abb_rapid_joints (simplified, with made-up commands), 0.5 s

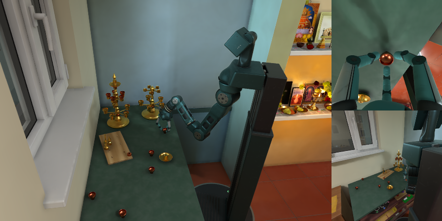R joints 29 16 116 25 -99 152, 451 -157 39, 0 0 -100, -98 -18 0, 40, tips 0 -28 153, 25 14 153, -25 14 153. Torso joints 561. Base. Camera 184 1200 1019, 17 -84 -51, -98 -21 3
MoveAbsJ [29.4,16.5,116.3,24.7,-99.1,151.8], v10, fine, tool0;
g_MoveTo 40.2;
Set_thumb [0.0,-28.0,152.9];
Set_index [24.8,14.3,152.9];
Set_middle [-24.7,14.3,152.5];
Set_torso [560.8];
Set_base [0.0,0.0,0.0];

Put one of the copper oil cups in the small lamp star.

MoveAbsJ [29.4,15.7,115.6,24.5,-97.7,151.1], v20, fine, tool0;
g_MoveTo 16.9;
Set_thumb [0.0,-19.6,151.1];
Set_index [15.2,9.3,150.2];
Set_middle [-16.8,9.6,150.8];
